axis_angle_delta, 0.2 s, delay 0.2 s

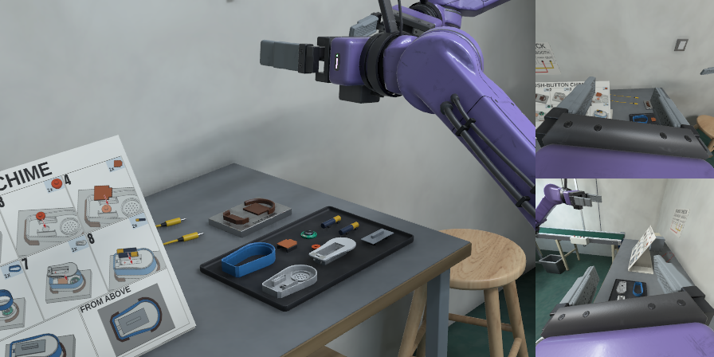R 540 -118 329, 18 98 -7, 96 -16 23, 94. L 472 326 426, 92 -39 -8, -40 -90 -17, 94. Base. Camera 26 1261 684, 44 -82 -37, -89 -46 -4

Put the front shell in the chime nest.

right position: 0.0 0.1 0.0
left position: -0.1 0.0 0.0
base: 3.6 0.4 12.1
